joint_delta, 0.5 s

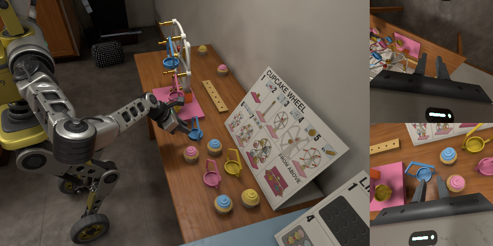R joints 107 85 -128 122 -140 49 -110, 452 -389 100, 64 -11 -76, -19 -98 -2, 27. L joints 140 67 -98 122 -53 90 -128, 318 202 372, 18 -29 -94, 18 95 -26, 24. Torso joints 340. Base. Camera 117 -960 768, 36 62 -70, 86 -50 0

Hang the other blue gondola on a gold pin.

R409476552461428482565500 L497499504499500502501500 T499 B500500500
